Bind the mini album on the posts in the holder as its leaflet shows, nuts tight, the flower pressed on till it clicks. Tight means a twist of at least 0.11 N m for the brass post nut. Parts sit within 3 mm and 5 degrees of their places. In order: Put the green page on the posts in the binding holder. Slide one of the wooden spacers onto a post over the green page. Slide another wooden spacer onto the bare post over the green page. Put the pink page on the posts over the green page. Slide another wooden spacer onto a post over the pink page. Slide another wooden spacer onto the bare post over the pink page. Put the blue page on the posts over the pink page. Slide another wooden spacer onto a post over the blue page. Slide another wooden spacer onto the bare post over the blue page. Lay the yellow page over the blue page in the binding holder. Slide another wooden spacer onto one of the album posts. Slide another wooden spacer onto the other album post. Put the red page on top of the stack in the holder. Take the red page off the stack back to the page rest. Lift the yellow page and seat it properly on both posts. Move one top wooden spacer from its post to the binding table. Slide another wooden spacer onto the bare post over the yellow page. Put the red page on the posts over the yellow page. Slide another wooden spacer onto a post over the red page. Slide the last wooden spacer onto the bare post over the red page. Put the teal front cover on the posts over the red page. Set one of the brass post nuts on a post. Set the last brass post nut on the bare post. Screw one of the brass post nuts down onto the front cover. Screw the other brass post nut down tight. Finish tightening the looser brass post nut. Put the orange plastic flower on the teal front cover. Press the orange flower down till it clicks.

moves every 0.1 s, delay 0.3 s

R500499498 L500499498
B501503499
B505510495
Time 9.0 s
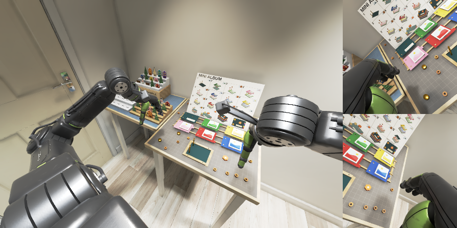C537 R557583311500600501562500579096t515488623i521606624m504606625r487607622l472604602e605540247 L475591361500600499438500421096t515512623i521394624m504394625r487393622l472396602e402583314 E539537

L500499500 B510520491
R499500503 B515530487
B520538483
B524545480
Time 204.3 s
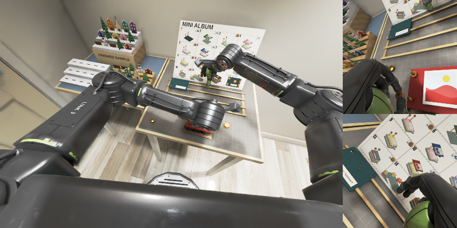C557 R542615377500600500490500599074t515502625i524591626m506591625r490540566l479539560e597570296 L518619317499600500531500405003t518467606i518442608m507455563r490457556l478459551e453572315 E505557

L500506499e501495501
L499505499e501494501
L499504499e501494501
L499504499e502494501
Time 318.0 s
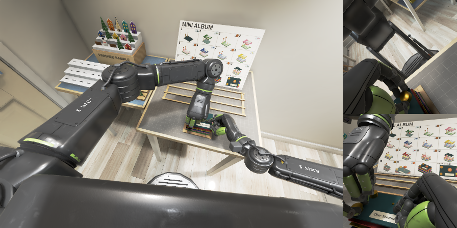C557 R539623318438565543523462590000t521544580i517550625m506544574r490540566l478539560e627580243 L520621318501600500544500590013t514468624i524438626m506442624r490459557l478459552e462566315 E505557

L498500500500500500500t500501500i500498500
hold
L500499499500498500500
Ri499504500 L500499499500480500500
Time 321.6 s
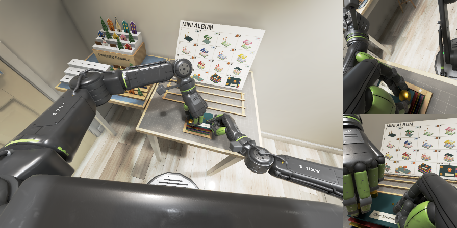C557 R539623318438565543523462590000t521544580i517550625m506544574r490540566l478539560e628580243 L519621318500600500448500585013t515466624i524437626m506439624r490459558l479459552e437573316 E505557

L499499499500556501500t500498500i500501500m500501500r500500501l500501500
L499498500500545500500t501501500i500498500m500499500r500501501l500501501
L499498500500504500500t501503500i500496500m500497500e503497499
L498499500500464500500t500504500i500496500m500496500e478504506
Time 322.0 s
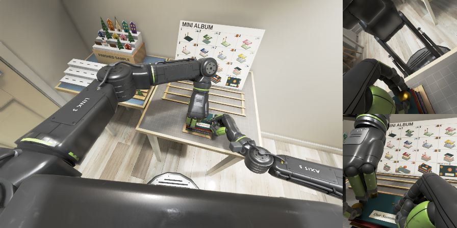C557 R539623318438565543523462590000t521544580i517550625m506544574r490540566l478539560e627580243 L519621318500600500529499596014t514467624i524437625m506439624r490458556l478458551e459566316 E505557

L498499501500448500500
L499499500499445500500e456508506
L500498499499445499500
L499498499499445499500
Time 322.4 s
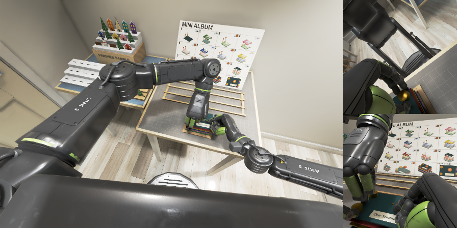C557 R539623318438565543523462590000t521544580i517550625m506544574r490540566l478539560e627580243 L519621319500600501520499598021t515470624i524433626m506435624r490459557l478459552e461565316 E505557

Ri499504501 L499498500499444499500t500501500r500500503l501501502e447501497
L499498499499446499500i500501500l501501504
L499498499500452499500t500501500e463488496
Ri499505501 L500498499500457498500t500501500m500499501r500500502l500500503e472481497
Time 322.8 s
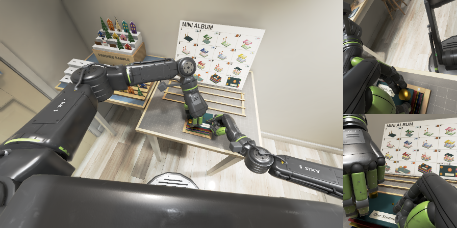C557 R539623318438565543523462590000t521544580i517550625m506544574r490540566l478539560e627580243 L519621319499600501450499587023t515471624i524432626m506434624r490459557l478459552e440568317 E505557

L500498499500460498500r500500502
L499498498499463499500r500500502l500500502
L499498497499465499500r500500502e490508496
L498499498500464499500r500500502l500500502e494532493
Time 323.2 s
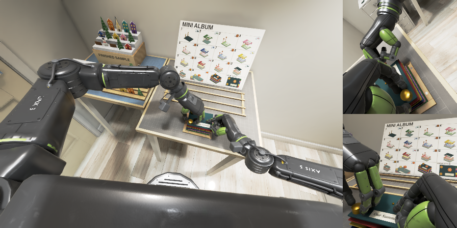C557 R539623318438565543523462590000t521544580i517551625m506544574r490540566l478539560e628580243 L519621319499600501403499523024t515472624i524433626m506434625r490459561l478460556e424563315 E505557

Ri499503500 L498500499500458500500r500500502e502551490
L499499501500451500500t500495500i500506500m500505500r500500503l501501501e514553490
L499499501500447500500
L499499500501453500500m500505500
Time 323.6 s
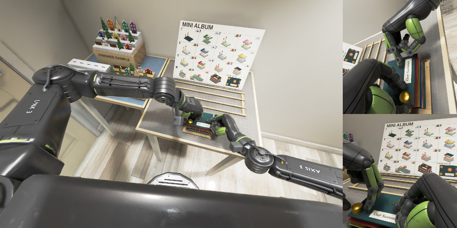C557 R539623318438565543523462590000t521544580i517551625m506544574r490540566l478539560e628580243 L519621318499600500405500468024t515473624i524433626m506433625r490459564l478460559e419566313 E505557

L500499499501491500500t501497499i499501499m500500499r500500499
L500500500500532501500t502493498i499502499m500501499r500500497l500499498
L499500501500550501500t503489497i499503498m500502498l501500497e472475502
L499500500500553500500t501490497r500500497l501500497e479459507
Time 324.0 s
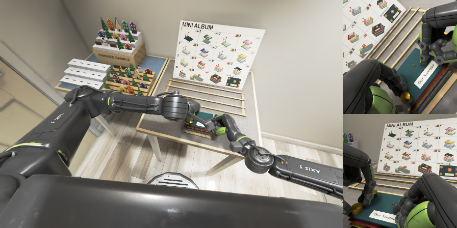C557 R539623318438565543523462590000t521544580i517550625m506544574r490540566l478539560e628580243 L519621319500600500444500417017t513470625i524439626m506438626r490459566l479461559e429583311 E505557

L500499501500547499500t500490497i499506498m500503499r500500497l501500498e492451510
L500498502500540499500r500500497l500500498e501463508
L500498502500537500500r500500497l500500498
L500498502500538500500i499507498r500500497l500500498
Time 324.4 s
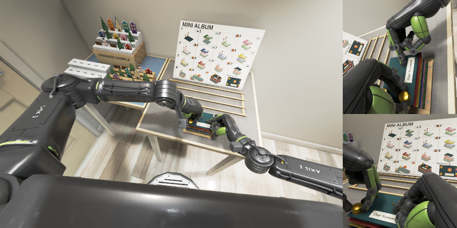C557 R539623318438565544523462590000t521544580i517550625m506544574r490540566l478539560e628580243 L519622318499600500404499473014t515468624i524438625m506440624r490460563l479461556e420572312 E505557

L500498501500540499500t499492498i499508498l500499498
L500499501499543499500r500499497l500499498
L500499501499548500500
L500499500500553500500e547501506
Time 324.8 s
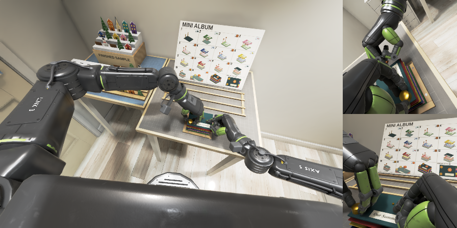C557 R539623318438565543523462590000t521544580i517550625m506544574r490540566l478539560e628580243 L519621319499600501405499530013t515467623i524437625m506440624r490460559l479461554e423564315 E505557

L500499499500555500500t499494498m500503499r499499499l500499499
L500499499500556500500
Ri499504500 L499499499500556500500e554493497
L499499499500556501500t500496499i499506498m500502499
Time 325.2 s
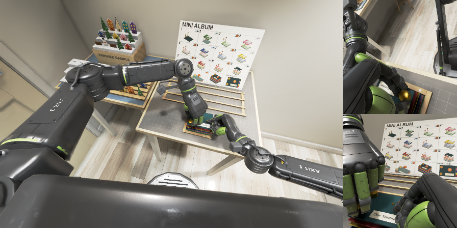C557 R539623318438565543523462590000t521544580i517550625m506544574r490540566l478539560e628580243 L519621318500600501441499581013t515466623i524437625m506440624r490459557l479460552e437568317 E505557

L498499500500555501500t500499500i500501500m500501500
L498498500500548501500t501501500i500498500m500498500e535489493
L498498500500528501500t501503500i500496500m500497500
Lm500497500
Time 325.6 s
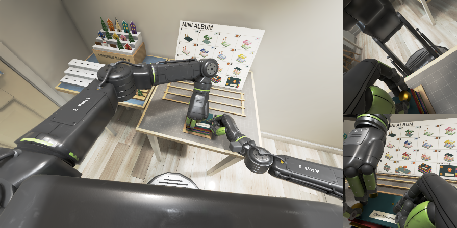C557 R539623318438565543523462590000t521544580i517550625m506544574r490540566l478539560e627580243 L519622318500600501531499595014t514467624i524437625m506440624r490458556l478459551e459566316 E505557

Lt500502500
hold
hold
hold
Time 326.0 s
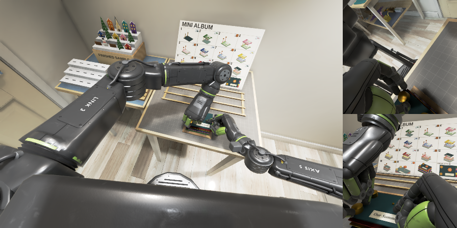C557 R539623318438565543523462590000t521544580i517550625m506544574r490540566l478539560e627580243 L519621318500600500562500579020t515470624i524434625m506436624r490458556l478459551e468562314 E505557

L500499498
hold
Lt500501500m500499500r500500502l500501502
Lt500502500m500498500r500501504l500501503
hold
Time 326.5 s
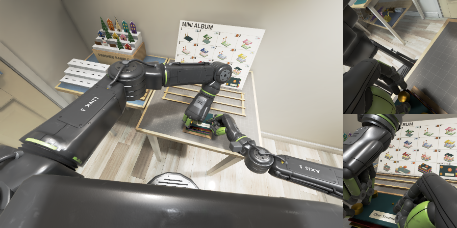C557 R539623318438565543523462590000t521544580i517550625m506544574r490540566l478539560e627580243 L519621318500600500562500579021t514470624i524433625m506436625r490458556l478459551e468562314 E505557

Lt501502501m500499501r500501506l501501505
L499499500500484499500
L499499500500461499500r500500504l501501504
L498500501500448500500r500500502e463509507
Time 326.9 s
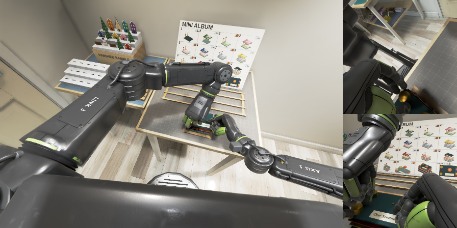C557 R539623318438565543523462590000t521544580i517550625m506544574r490540566l478539560e627580243 L519621318500600500562500579023t514472624i524433625m506434625r490459560l478460554e468562314 E505557

L498500501499445500500r500500502
L499499500500445499500l500500501e451506505
Ri499505501 L499498500500445499500
L498498500500445499500e448502499
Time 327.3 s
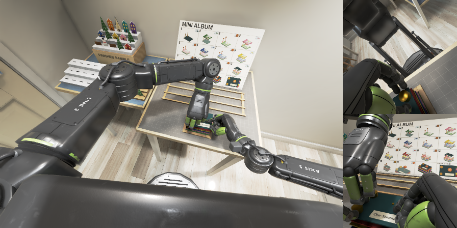C557 R539623318438565543523462590000t521544580i517550625m506544574r490540566l478539560e627580243 L519621318500600501518499598025t515473625i524433625m506434625r490460565l479461559e458565316 E505557

L498499500500446499500
L499498500500450498500e458492495
L500498500500456498500e470480497
L499498499500460499500
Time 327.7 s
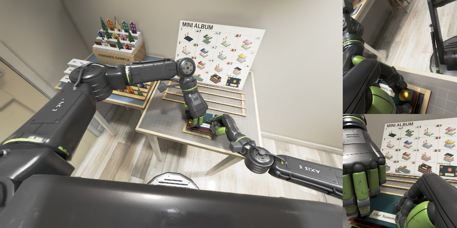C557 R539623318438565543523462590000t521544580i517550625m506544574r490540566l478539560e628580242 L519621318499600501439499579025t515473625i524433625m506434625r490460566l479461560e437567317 E505557

L499499499500463499500
L498499498500466499500e490498497
L498499498499466499500e491519495
L499499498500461500500e497540493
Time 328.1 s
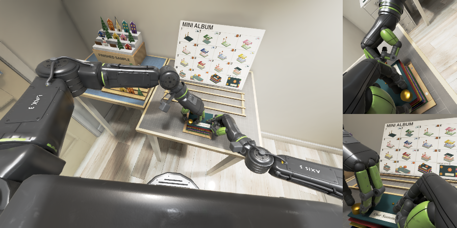C557 R539623318438565543523462590000t521544580i517551625m506544574r490540566l478539560e628580243 L519621319499600500402499522025t515473625i524433625m506434625r490460566l479461560e423560315 E505557

Ri499504500 L499500499500455500500e508554490
L499499501500449500500t500494500i500505500m500505500e520548492
L499499501500446500500
L500498500501470500500t500498500i499503500m500502500
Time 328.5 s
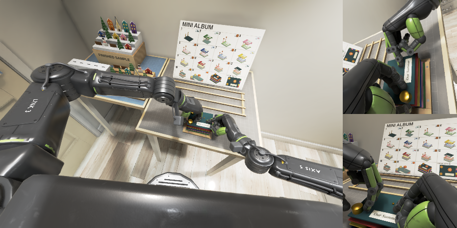C557 R539623318438565543523462590000t521544580i517551625m506544574r490540566l478539560e628580243 L519621318500600500403499475025t515473625i524433625m506434625r490460566l479461560e419567313 E505557

L500499499501514500500t501496498i499501499m500501499r500500499l500500499
L499500500501542501500t501491497i499502499m500502498r500500497l501500498
L498500501501547501500t501488497i500503499m500504498l501500497e476475502
L499499501500545500500r500500497
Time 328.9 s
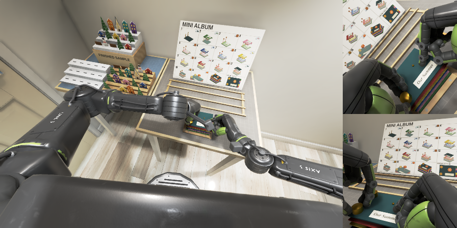C557 R539623318438565543523462590000t521544580i517551625m506544574r490540566l478539560e628580243 L519621318501600499443500418018t514470625i524437625m506438626r490460566l479461560e428582311 E505557

L500499502500543500500i499505498m500503499r500500497l501499497
L500499502500541499500i499506498m500503499r500500497
L500499501499541499500t500491497r500500497l500500498
Ri499503500 L500499501500542500500r500499497l500500498
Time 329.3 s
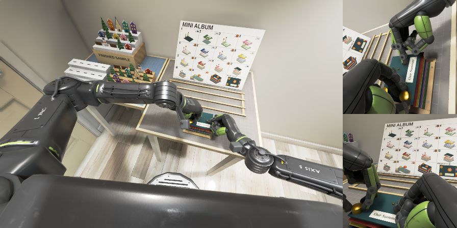C557 R539623318438565543523462590000t521544580i517551625m506544574r490540566l478539560e628580243 L519622318499600500405499468014t516467624i524437625m506440624r490460563l479461557e420574312 E505557

L501499501500543500500l500500498
L500499500499547500500i499507498r500499497l500499498
L500500499499552500500
L500500499500554500500e549495506
